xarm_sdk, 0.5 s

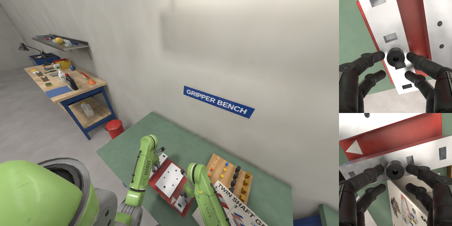R 339 -17 141, -1 0 -100, 84 -54 0, 34, tips 19 -25 146, 18 25 147, -18 25 146, -18 -25 146. L 414 247 141, 0 0 -100, -61 -79 0, 34, tips 18 25 147, 18 -25 147, -18 -25 146, -18 25 146. Base. Camera 112 29 896, 72 25 -64, 33 -94 0
right.set_servo_cartesian([339.1, -17.1, 140.6, -179.7, 0.4, 57.2])
right.set_gripper_position(231)
right.move_thumb(18.8, -25.2, 146.4)
right.move_index(18.4, 25.0, 146.5)
right.move_middle(-18.4, 25.2, 146.3)
right.move_ring(-18.4, -25.0, 146.4)
left.set_servo_cartesian([414.2, 246.7, 140.7, -179.9, -0.2, -37.8])
left.set_gripper_position(230)
left.move_thumb(18.4, 24.9, 146.5)
left.move_index(18.4, -25.3, 146.8)
left.move_middle(-18.4, -24.6, 146.4)
left.move_ring(-18.4, 24.6, 146.3)
base.move(0.0, 0.0, 0.0)

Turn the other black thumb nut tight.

right.set_servo_cartesian([339.2, -17.1, 140.2, -179.8, 0.4, 57.1])
right.set_gripper_position(159)
right.move_thumb(18.8, -17.2, 146.4)
right.move_index(18.4, 17.0, 146.5)
right.move_middle(-18.4, 17.2, 146.3)
right.move_ring(-18.4, -17.0, 146.4)
left.set_servo_cartesian([414.2, 246.7, 140.4, -179.9, -0.2, -37.0])
left.set_gripper_position(166)
left.move_thumb(18.4, 16.9, 146.5)
left.move_index(18.4, -20.3, 146.8)
left.move_middle(-18.4, -16.6, 146.4)
left.move_ring(-18.4, 16.6, 146.3)
base.move(0.0, -0.1, 0.0)
